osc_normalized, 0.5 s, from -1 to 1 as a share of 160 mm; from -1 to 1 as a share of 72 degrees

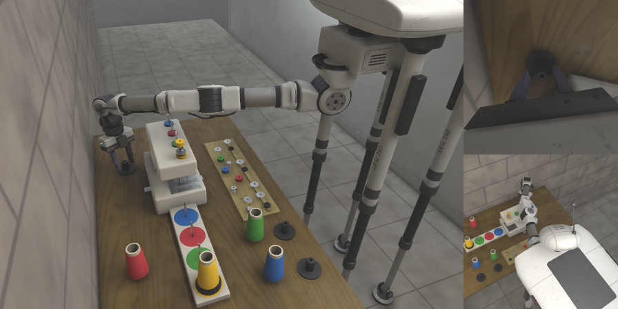R 875 -258 35, -8 15 -99, -87 -49 0, 46. Base. Camera 846 795 775, -28 -76 -58, -94 34 0

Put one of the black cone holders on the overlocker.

[0.002, -0.001, -0.002, 0.000, 0.000, 0.000, 0.89, 0.000, 0.000, 0.000]
